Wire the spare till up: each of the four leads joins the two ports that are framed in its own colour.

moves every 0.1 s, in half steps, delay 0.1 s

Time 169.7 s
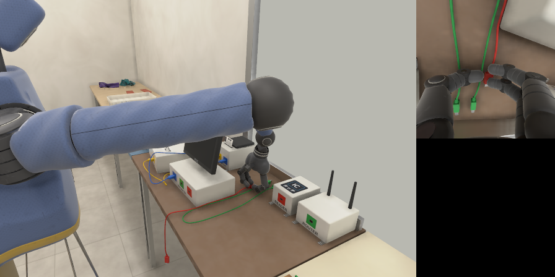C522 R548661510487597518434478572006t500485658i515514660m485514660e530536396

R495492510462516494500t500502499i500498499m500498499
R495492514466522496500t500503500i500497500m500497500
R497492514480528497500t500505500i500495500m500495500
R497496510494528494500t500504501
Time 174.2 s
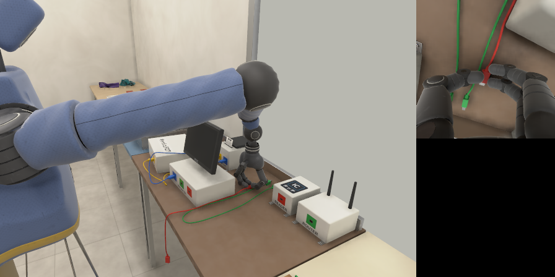C522 R547662512501600500423501564007t500486654i515515660m485515660e527530415

Rt500501502i500495498
Rm500495498
Rt500501502i500495498
Rt500502502m500494498
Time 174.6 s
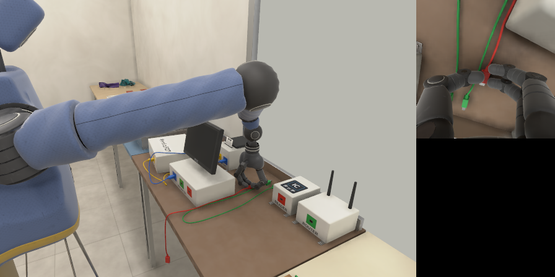C522 R547662512501600500423501564005t500486654i515514660m485514660e527530414

Ri500494497m500494497
Rt500502502i500494497m500493497
hold
R496502500490500497500i500495498e490492540
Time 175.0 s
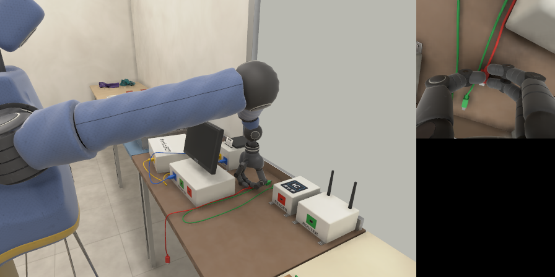C522 R547662512501600500423501564001t500489653i515512659m485513660e527530415

R496494502474500491500t500498503m500495498
R494490508467502488500t500497504i500499500
R492488508463504486500i500500501m500499501
R496490502472504491500t500498502i500502501m500502501
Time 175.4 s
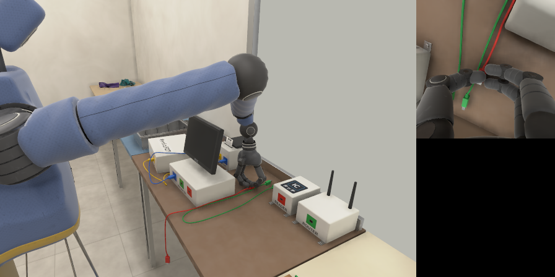C522 R547662512507598483424516563000t500488656i515508658m485508658e523526429

R498490498484502495500t500495502i500506502m500506502
R500494492494500500500t500493502i500509502m500510502
R498498496500500502500t500493501i500509501m500509501
R498500498504500504500
